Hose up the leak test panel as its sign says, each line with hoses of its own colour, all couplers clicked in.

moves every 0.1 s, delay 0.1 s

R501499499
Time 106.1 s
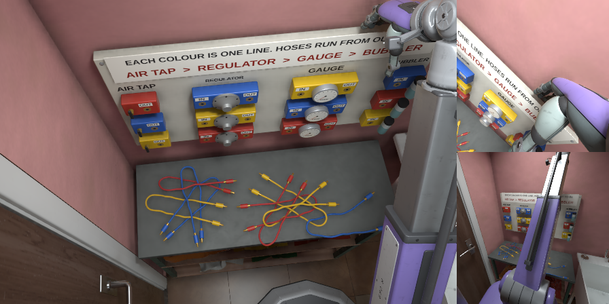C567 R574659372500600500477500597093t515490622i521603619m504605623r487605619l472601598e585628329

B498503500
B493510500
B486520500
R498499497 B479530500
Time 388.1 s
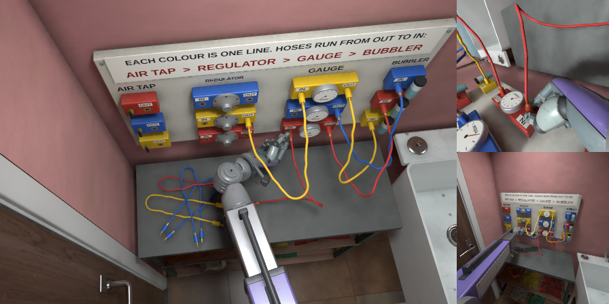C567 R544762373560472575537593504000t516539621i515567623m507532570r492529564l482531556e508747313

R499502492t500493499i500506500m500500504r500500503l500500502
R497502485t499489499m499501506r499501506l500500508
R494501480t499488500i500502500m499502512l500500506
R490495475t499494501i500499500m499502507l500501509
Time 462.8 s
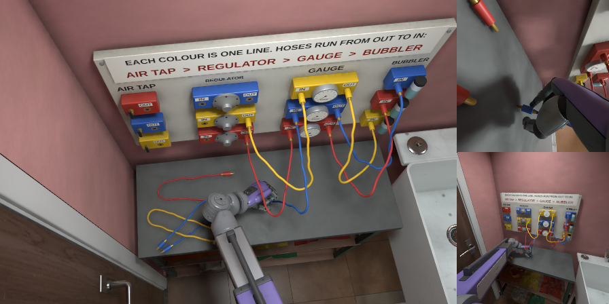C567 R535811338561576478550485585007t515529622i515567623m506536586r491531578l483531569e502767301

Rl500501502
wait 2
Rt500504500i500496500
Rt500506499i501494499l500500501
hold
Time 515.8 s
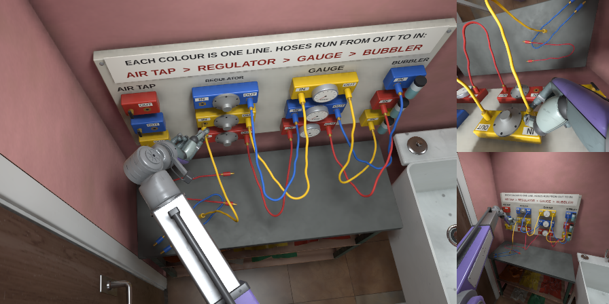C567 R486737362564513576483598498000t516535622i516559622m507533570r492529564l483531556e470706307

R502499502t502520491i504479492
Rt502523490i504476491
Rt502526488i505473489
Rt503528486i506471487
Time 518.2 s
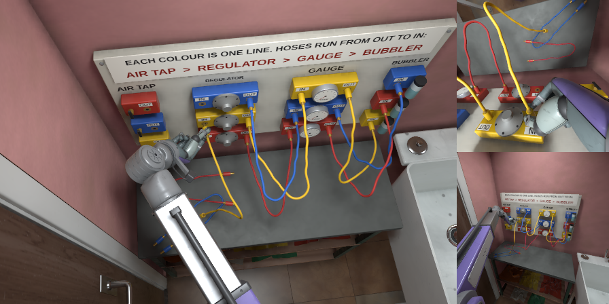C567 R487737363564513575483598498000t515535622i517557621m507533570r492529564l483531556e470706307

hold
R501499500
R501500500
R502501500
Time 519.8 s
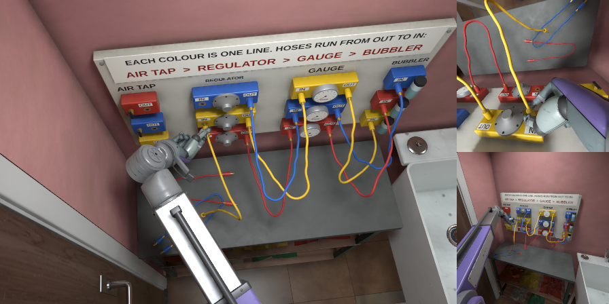C567 R487736363564513576483598498000t516535622i519559622m507533570r492529564l483531556e470706307

Rt501514495i499485495
hold
Ri501485495
Rt502517493i503482494
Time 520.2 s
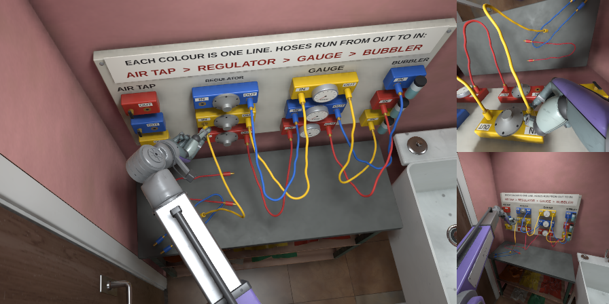C567 R487737363564513576483598498000t516535622i516559622m507533570r492529564l483531556e470706307

Rt503520492i504479493
Rt503523490i504476491
Rt503526488i505474489
Rt503524489i504477491
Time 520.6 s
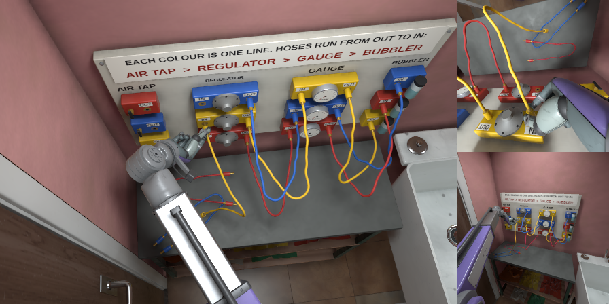C567 R487737363564513576483598498000t516535622i517558621m507533570r492529564l483531556e470706307

Rt502515494i502486495
R500499500t502518493i503483494
R499498501t502520492i503480493
R499498502t501514495i502485495
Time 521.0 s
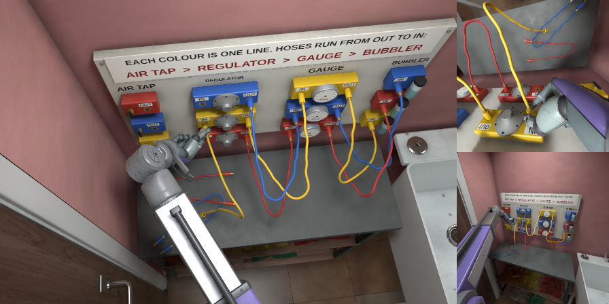C567 R486737363564513576483598498000t516535622i517559622m507533570r492529564l483531556e470706307

R500498503t501517493i503482494
R500498504t502520492i504479492
R500498505t502523490i504476491
Rt502525488i505473489
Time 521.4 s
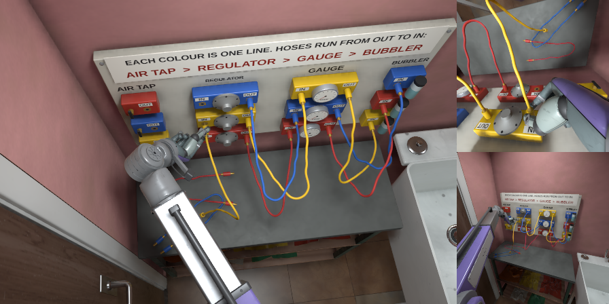C567 R486736363564513575483598498000t516536622i516559622m507533570r492529564l483531556e470706308

Rt502528486i506471487
Rt502529485i505470486
Ri505471487
Rt503532483i507467483
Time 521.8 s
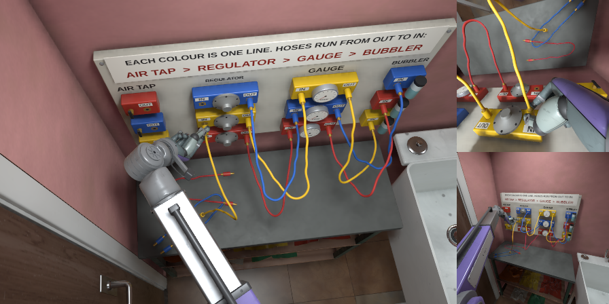C567 R486736364564513575483598498000t516536622i517558622m507533570r492529564l483531556e470706309

R501499502t504535480i507463480
R501500502
R500499505t504536479
R500498507
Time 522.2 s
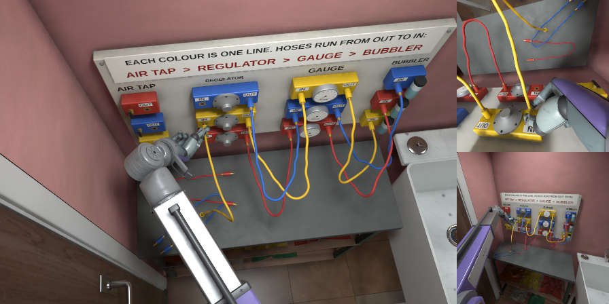C567 R486736364564513575483598498000t516536622i517558621m507533570r492529564l483531556e470706308

R500497508
R500496510
R500496512
R500495513
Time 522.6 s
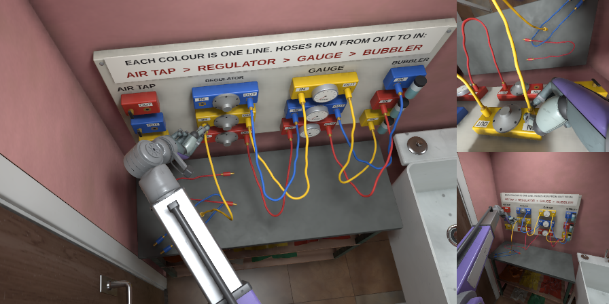C567 R486736365565514575483598497000t517537621i517559622m507533570r492529564l483531556e469705310

R500495513
R500495513
R499497512
R498499512
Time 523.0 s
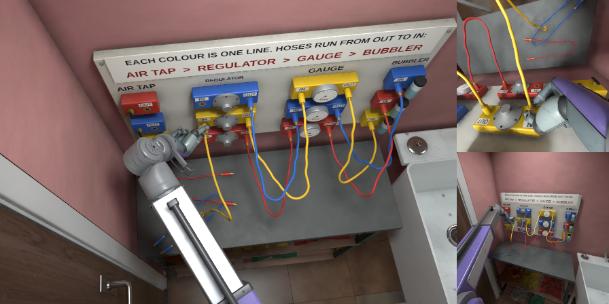C567 R486735366565514575483598497000t519541620i518562622m507533570r492529564l483531556e469705312

R498500511
hold
hold
hold
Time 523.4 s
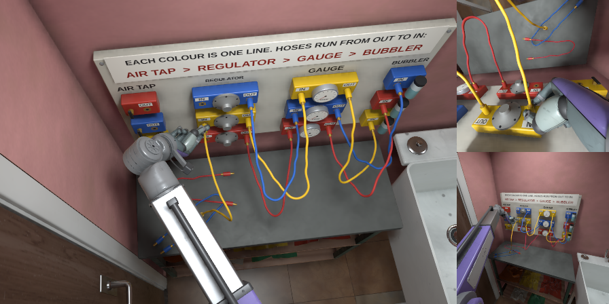C567 R485735366565514575483598497000t521541620i517562622m507533570r492529564l483531556e469705312

hold
hold
hold
R500498510
R501498511
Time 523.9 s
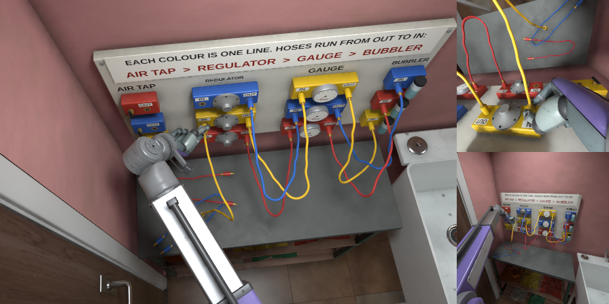C567 R485735366565514575483598497000t522541620i517562622m507533570r492529564l483531556e469705312

R501497511
R502496511
R501495508
hold
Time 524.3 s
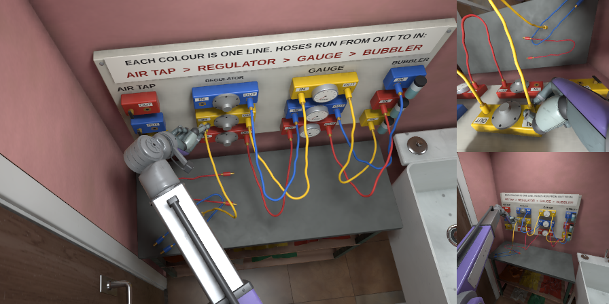C567 R486735367565514575483598497000t521542620i517563622m507533570r492529564l483531556e469705313

R500496508
hold
R500496508
hold
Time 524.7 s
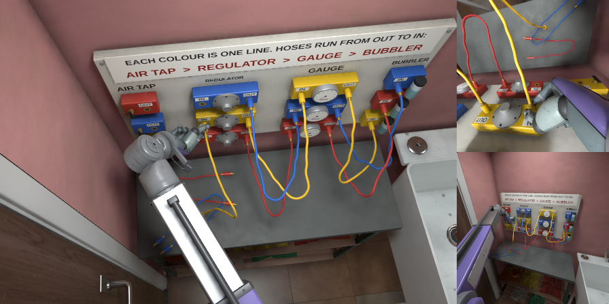C567 R486735367565514575483598497000t521542620i517564623m507533570r492529564l483531556e469704313

hold
R500496508502500500500
hold
hold
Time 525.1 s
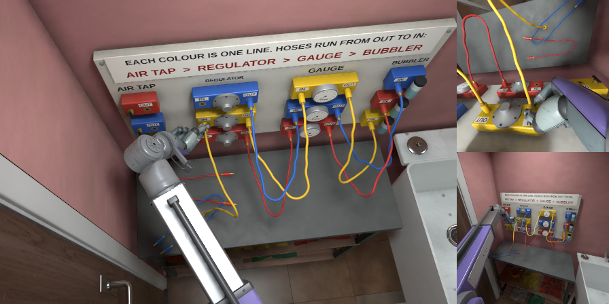C567 R486735367565514575483598497000t521543620i517564623m507533570r492529564l483531556e469704313

R501497505
R501498501
R501499498
R501500496
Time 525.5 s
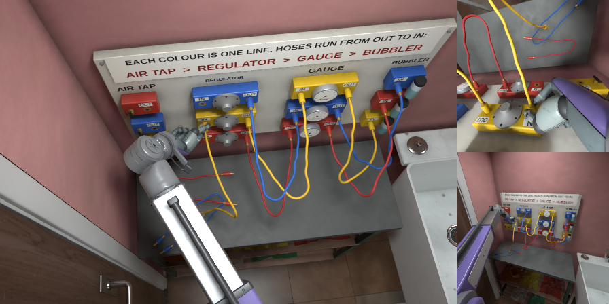C567 R486735367565513575483599497000t520542620i517564623m507533570r492529564l483531556e469705312

hold
Rt503531481
R501498498
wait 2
Rt501517491i504478493
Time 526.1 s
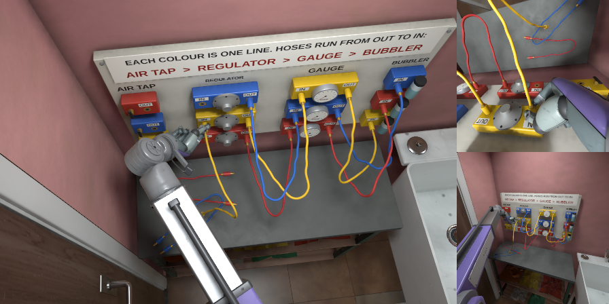C567 R486735367564513575483599498000t519541620i516563622m507533570r492529564l483531556e469705311

R502499499t500500499i500501500r500500499
R502500499t500499500r500500499
Rr499500500
R501500499t499500500i499500500r499500500
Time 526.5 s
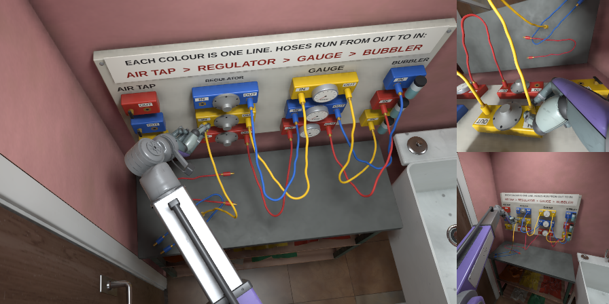C567 R486736367564513575483598498000t519539621i516565623m507533570r493529564l483531556e470705311

R501500498t500500499i500501500r500501500
R500500495t500496499i500505500m500500501r500500501l500500501
R499499491t498488500i499506500m500502505r500500505l500500505
R496498485t497487501m500501510r500499506l500501510
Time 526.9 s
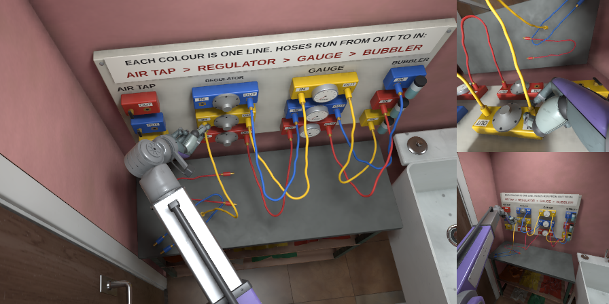C567 R486736365565513575483598498000t519535620i516567623m507533571r492529565l483531557e469705310

R495496480t497492501i499501500m500502512r499501509l500500506
R495488475t498498501i500499500l500500506
R497482474i500498500m500501503r499502505l500500505
R498485482m499501503
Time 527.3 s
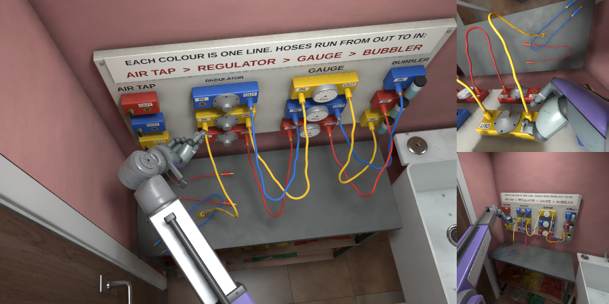C567 R483733357564513575483599498012t515526622i515569623m507535583r492530575l483531565e468704303

Rr500501502
Rm500501503r500501501l500501502
Rm500501502l500501502
hold
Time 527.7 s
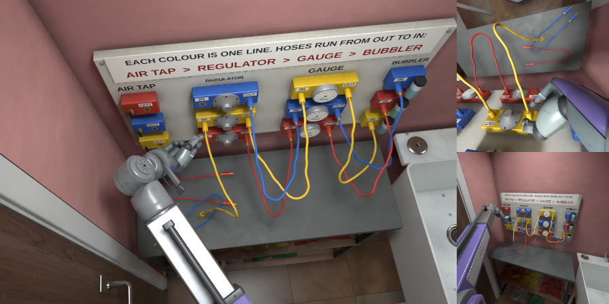C567 R483731354564513575483598498011t515526622i515569623m506536586r491531578l482531569e467701300

Rl500501502
hold
hold
R501499500
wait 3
R496504491501502503500t500502500i500498500
R492510483503504505500t500508498i501492499m500499498r500499498l501500499
R490518482506507508500t500503500i501498500m500499500r500500499l500500501
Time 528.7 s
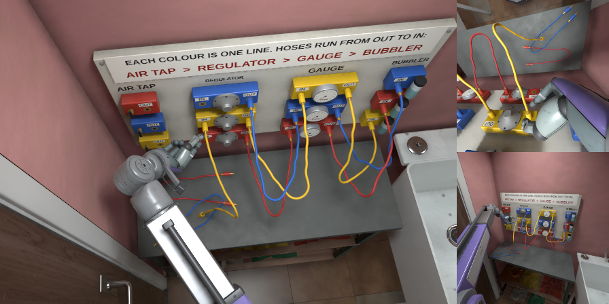C567 R482732354565513575482598499011t515526622i515568623m506536587r491532578l482532570e467702299

R491524485508509511500t500499500i500502500m500500501
R492527489508511513500
R494528491508512514500
R496527493508512514500
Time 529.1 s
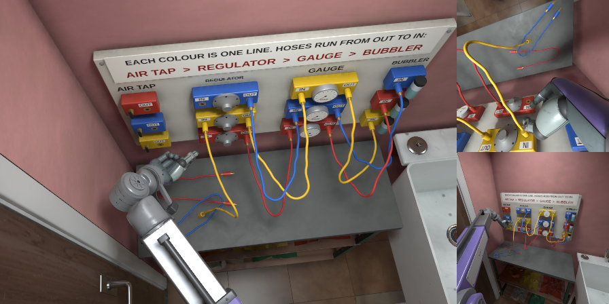C567 R478741347572515568469594512008t515528622i515567623m506536587r491532578l482532570e464709293

R499526494508512514500
R501524495508513515500
R502523496507513515500
R503522496507513514500
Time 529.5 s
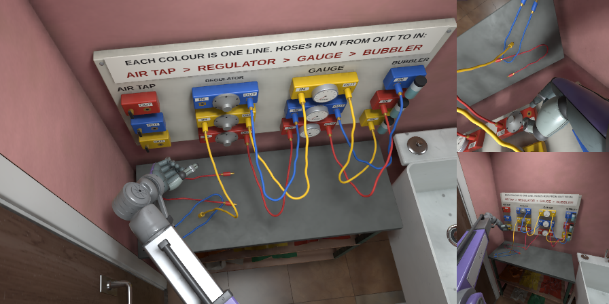C567 R477752345579522557455585529009t515528622i515568623m506536587r491532578l482532570e464717291

R504520496507513514500
R506519495507513514500
R507517496506513514500
R507517496506514514500
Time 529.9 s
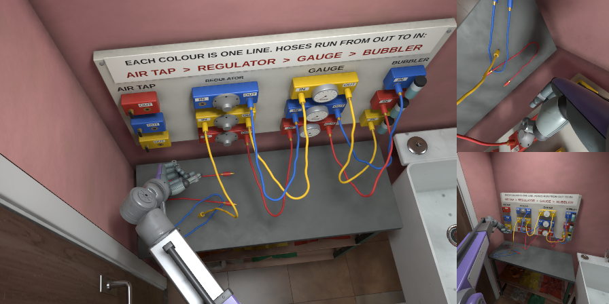C567 R478761343583533544447571546009t515528622i515568623m506536587r491532578l482532570e466723291

R507516496506514514500
R507515496506515514500
R507513496505515513500
R506513496505515512500
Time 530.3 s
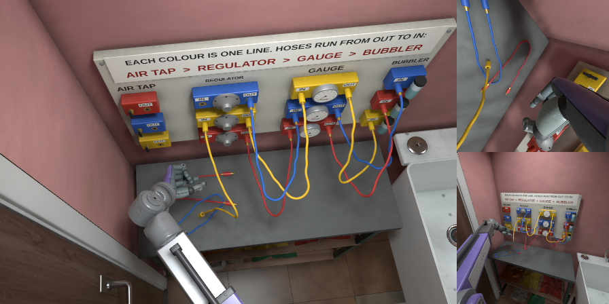C567 R480769341583546531446556563009t515528622i515568623m506536587r491532578l482532570e470728290

R506513495505515512500
R506512495506515512500
R505512495506515512500
R503512495505516512500
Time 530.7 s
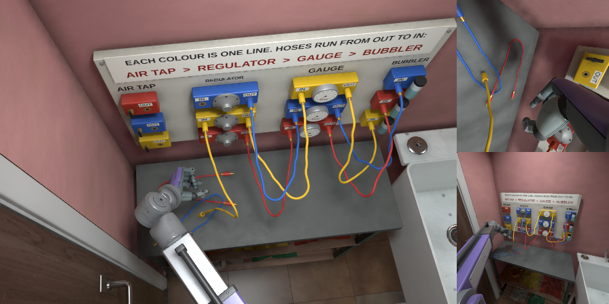C567 R482775338579558517453542578009t515528622i515568623m506536587r491532578l482532570e472731290

R502513495505516512500
R502513494505516511500
R501513493505517511500
R499512493505517510500
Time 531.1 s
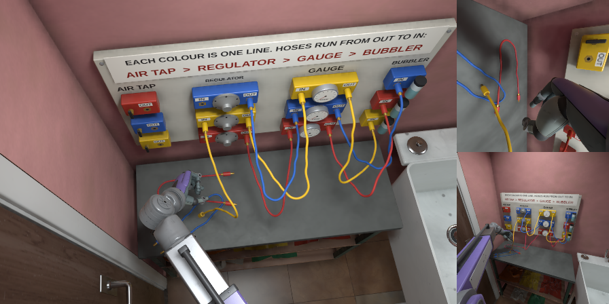C567 R483781336572570505466528590009t515528622i515568623m506536587r491532578l482532570e474734290

R497513493505517510500
R495514493505517510500
R494515493506517509500
R492516492506518509500
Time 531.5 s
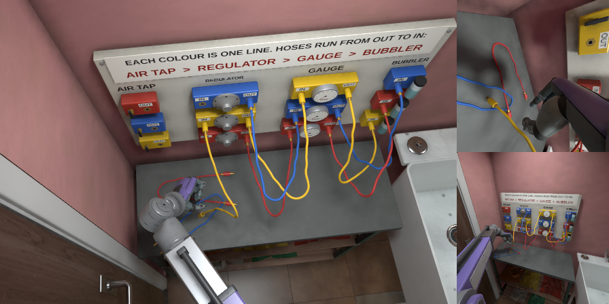C567 R481787333561579495485518597009t515528622i515568623m506536587r491532578l482532570e472738289

R492517492506518509500
R492517492505516508500
R492517493505514506500
R494516493504511505500
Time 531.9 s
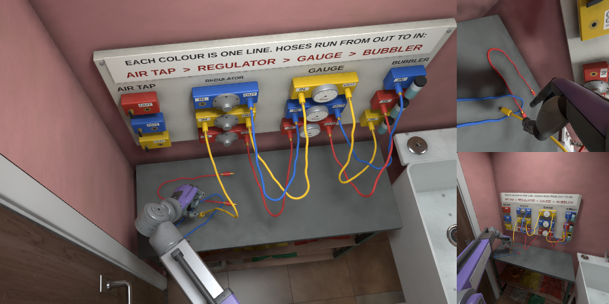C567 R477795330549586488508509599009t515528622i515568623m506536587r491532578l482532570e469744288

R497515494503509504500
R500509496
hold
hold
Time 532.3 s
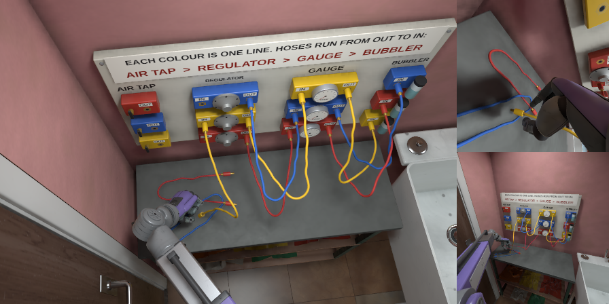C567 R474801328543589486520505598009t515528622i515568623m506536587r491532578l482532570e467749287

hold
R504508502500501501500
R507516504500502501500
R509520503
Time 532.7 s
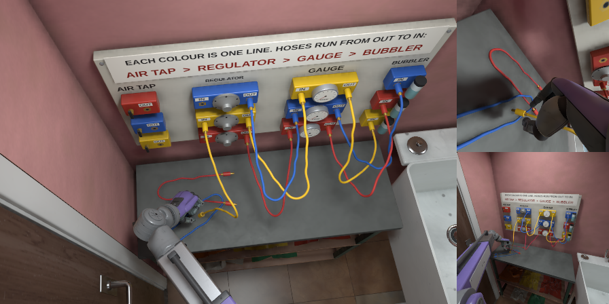C567 R475803328542590486521506598009t515528622i515568623m506536587r491532578l482532570e467750288

R509519500500501500500
R508516498500501500500
R507512498
R504506499
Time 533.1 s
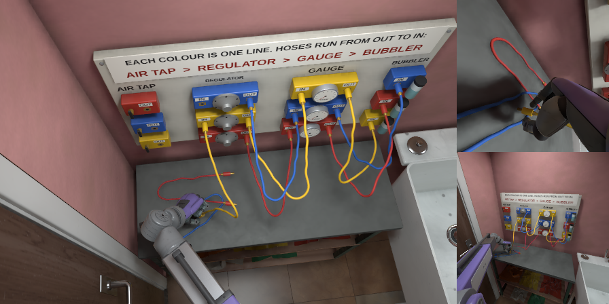C567 R478811328542590485523506597009t515528622i515568623m506536587r491532578l482532570e469756289

R502502499
hold
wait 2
Rt500503500i500496499
Rt500504500i501494499
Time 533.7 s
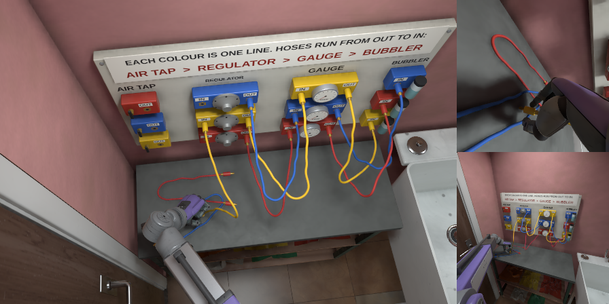C567 R479812328542590485523506597009t515528622i515567623m506536587r491532578l482532570e470758289

Rt500504500i501497499
Rt500504500i500501500
Ri499503501
Rt500503500i499503501
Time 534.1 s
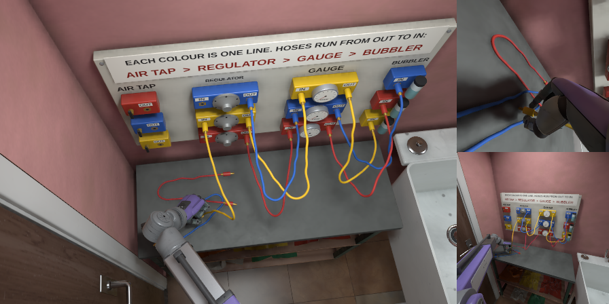C567 R479812328542590485523506597002t515533622i516564622m506536587r491532578l482532570e470758289

Rt500504500i500501500
Ri501497499
Rt499503500
Rt500503500i500501500
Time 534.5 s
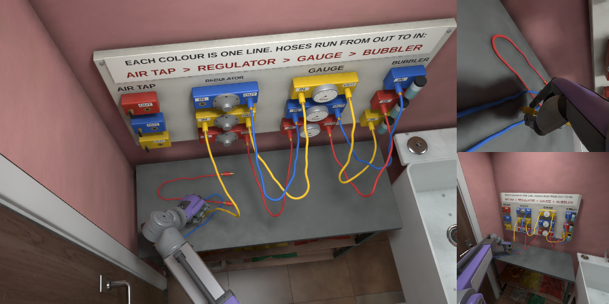C567 R479812328542590485523506597000t515536622i516564622m506536587r491532578l482532570e470758289

Rt500503499m500500499
Rt502513494i501491498m500499496r500499497l501500498
Rt503522489i503479494m500498496r500499496l502499496
Rt503522488i504476492m500498496r500499496
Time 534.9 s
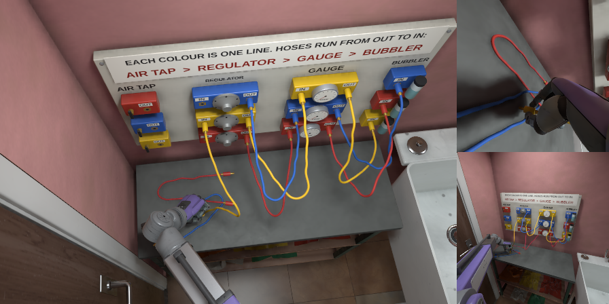C567 R479812328542590485523506597000t516540620i516565622m506536585r491531577l482532569e470758289

Ri504476492m500498496r500499496l502500496
Rm500498496r500499496l502500496
Rt502520490m501498496r500499496l501499496
Ri500476491m501499496r500499496l501499496
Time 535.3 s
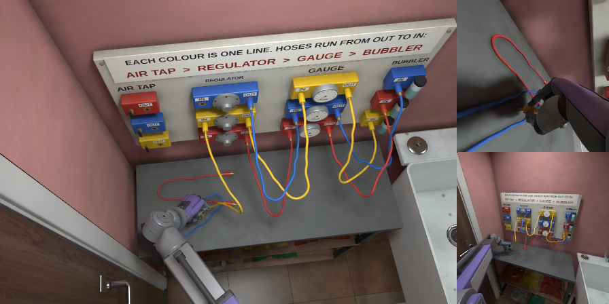C567 R479812328542590485523506597000t516542619i520564622m506534582r492530572l483531564e470758289

Rt503519490m501499496r500499496l501499496
Rt504520490m500499496r500499496l501500497
Ri503476492m500499496r500499496
Rm500499496r500500496l500501499
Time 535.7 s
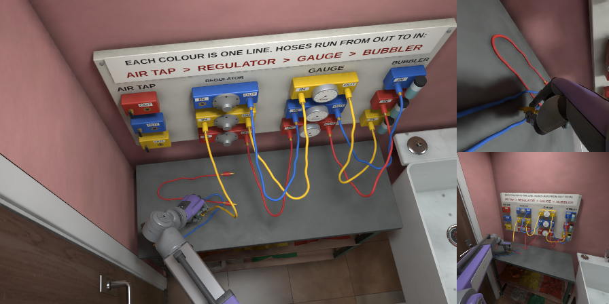C567 R479812328542590485523506597000t516541620i516564622m507534578r492529568l484530559e470758289

Rm500499496r500500496l500501499
Ri500476491m500499496l500501499
Rt503514495i497484495m500499496r500500497
Rt504509497i496488497m500499496
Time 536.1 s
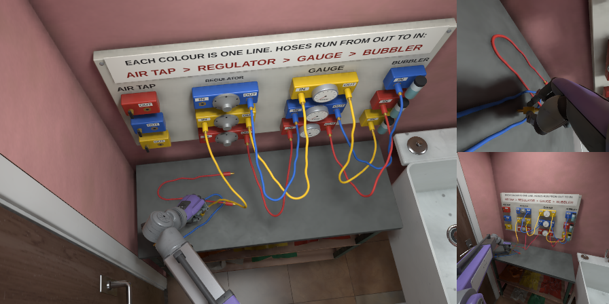C567 R479812328542590485523506597000t514542620i522562622m507533573r492529565l483531557e470758289

Rt503505498i499495499m500500499r500500499
Rt500502499i503499500m500501503r500500501
Rt500501499i504500500m500501503
Ri503500500
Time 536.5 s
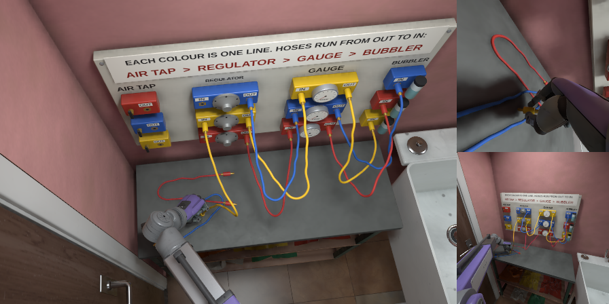C567 R479812328542590485523506597000t515540621i520564623m507533573r492529565l483531557e470758289

Rt500501499i501500500
Rt500501499i501499500
hold
hold
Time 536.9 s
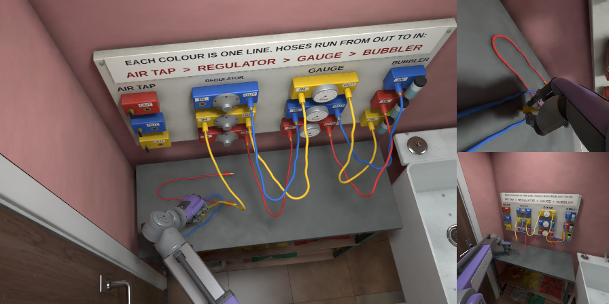C567 R479812328542590485523506597000t515539620i522565623m507533574r492529566l483531557e470758289

R503499500
R505499499
R506499499i499499499
hold
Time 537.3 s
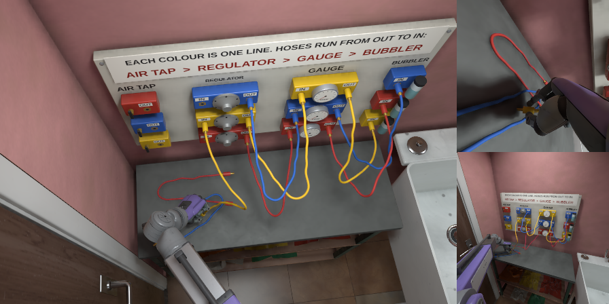C567 R479812328542590485523506597000t515539620i523565623m507533574r492529566l483531557e470758288

Rt500502499
hold
Rt501501500i494503500m499503512r499502511l499501513
Rt502506498i495496499m500502508r499502507l500501510
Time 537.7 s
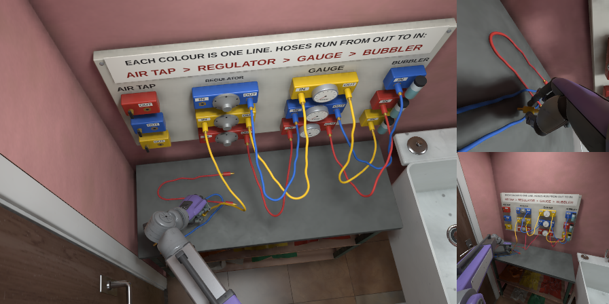C567 R480812328542590485523506597000t515540620i522565622m507533574r492529566l483531557e471758288

Rt501506498i496494499m500500501r500501500l500500503
Rt501506498r500499496l501500496
Rt500507498i500493499m500499496r500499496
Rt500509497i501492498m500499496r500499496l501500496
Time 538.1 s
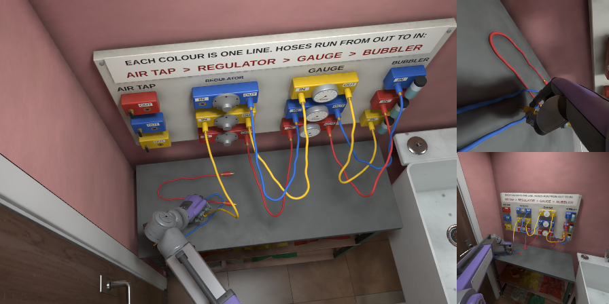C567 R480812328542590485523506597000t515541620i516565622m507534579r492529570l483531562e471758288

Ri501491498m500499496r500499496l501500496
Rt501510497i502490498m500499496r500499496
Rm500499496r500500496
Rt501510496i501489497m500499496l500500499
